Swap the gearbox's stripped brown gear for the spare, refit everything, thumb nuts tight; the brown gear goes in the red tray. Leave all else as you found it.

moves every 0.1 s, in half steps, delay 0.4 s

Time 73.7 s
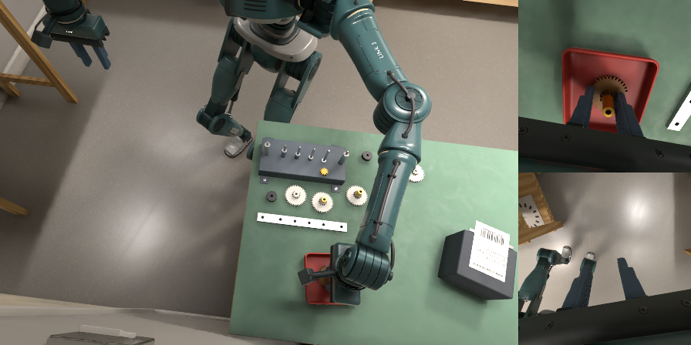C566 R405647388500600499401500514037e381602459 L547682266500600500512500599029e571616336

L501490506
L502476501500500500480
L500476500
L500488500
L500496500
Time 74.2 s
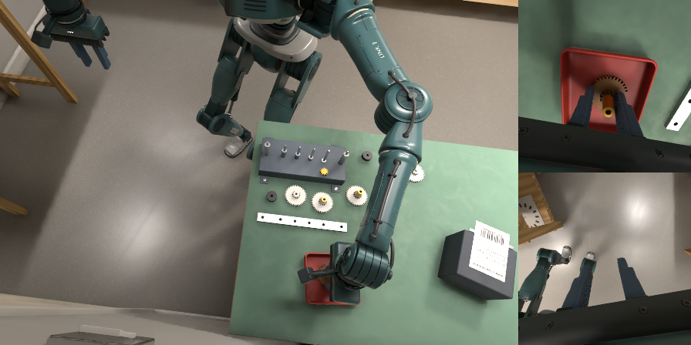C566 R405647388500600499401500514037e381602459 L547682267500600500512500599029e572616337

hold
hold
hold
hold
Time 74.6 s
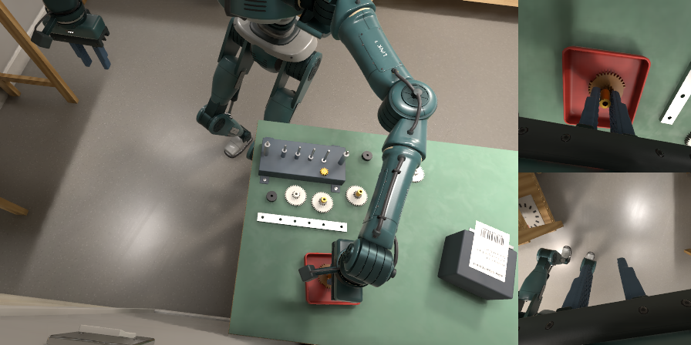C566 R405647388500600499401500514037e381602459 L547678267500600500512500599014e573615337

hold
L500494500
L500484500
L500460500
L500436500
Re500502500 L500414500e502464501
L500408502e498458500
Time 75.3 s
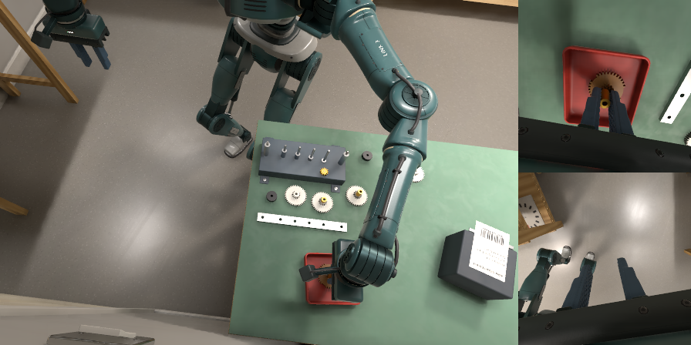C566 R405647388500600499401500514037e381602459 L547678267500600500512500599013e574614337

L500424502e496470499
L500450500
L500476500
L500492500
